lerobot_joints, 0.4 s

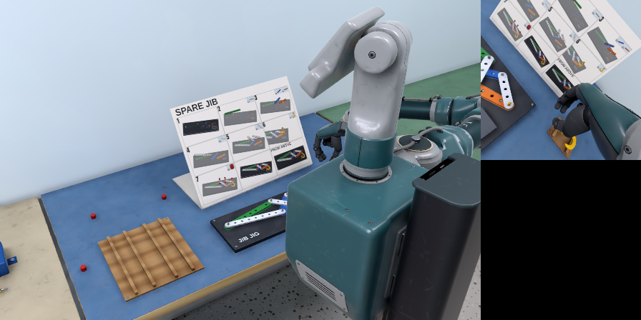R joints 90 96 -102 110 81 -42 6, 451 -426 880, -1 -1 -100, 99 16 -1, 16, tips 15 31 124, 24 63 125, 6 62 125, -10 40 66, -22 39 60. Torso joints 646. Base. Camera -286 535 1615, 65 -54 -53, -65 -76 -2
{"j1.pos": 90.3, "j2.pos": 96.5, "j3.pos": -102.2, "j4.pos": 109.5, "j5.pos": 81.5, "j6.pos": -42.4, "j7.pos": 6.4, "grip.pos": 17, "thumb_x.pos": 15.0, "thumb_y.pos": 31.3, "thumb_z.pos": 124.0, "index_x.pos": 23.7, "index_y.pos": 62.6, "index_z.pos": 125.1, "middle_x.pos": 6.2, "middle_y.pos": 62.3, "middle_z.pos": 125.1, "ring_x.pos": -9.9, "ring_y.pos": 40.4, "ring_z.pos": 66.3, "little_x.pos": -21.6, "little_y.pos": 39.1, "little_z.pos": 60.0, "t1.pos": 645.6, "forward.pos": 0.0, "left.pos": 0.0, "turn_left.pos": 0.0}

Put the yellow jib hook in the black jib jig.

{"j1.pos": 90.3, "j2.pos": 93.5, "j3.pos": -102.5, "j4.pos": 91.3, "j5.pos": 112.8, "j6.pos": -46.7, "j7.pos": -40.3, "grip.pos": 17, "thumb_x.pos": 15.1, "thumb_y.pos": 31.0, "thumb_z.pos": 124.0, "index_x.pos": 23.7, "index_y.pos": 62.7, "index_z.pos": 125.0, "middle_x.pos": 6.2, "middle_y.pos": 62.8, "middle_z.pos": 125.1, "ring_x.pos": -10.0, "ring_y.pos": 40.5, "ring_z.pos": 66.4, "little_x.pos": -21.3, "little_y.pos": 39.2, "little_z.pos": 60.2, "t1.pos": 645.6, "forward.pos": 0.1, "left.pos": -0.1, "turn_left.pos": 0.0}
